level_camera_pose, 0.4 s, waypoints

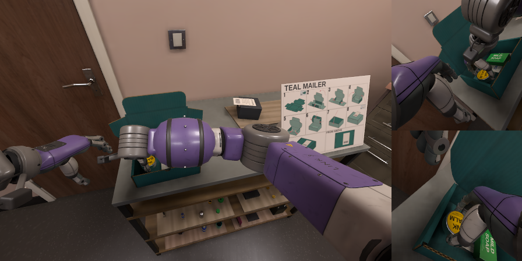R -174 426 330, 1 100 0, -25 0 97, 48, tips 15 15 124, 21 78 125, 4 78 125, -13 72 122. L -274 329 246, 7 97 25, -27 26 -93, 79, tips 15 0 124, 21 -94 125, 4 -94 125, -12 -95 122. Base. Head -14 40. Camera 1313, 0 64 77, 100 0 0
R457607333501600500475500597048t500500500i500500500m500500500r500500500 L432582311507597525473526407079t500500500i500500500m500500500r500500500 B500500500 E500500

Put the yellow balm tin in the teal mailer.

R456613333501600500475500597033t501517497i499489498m500494499 Li500501500
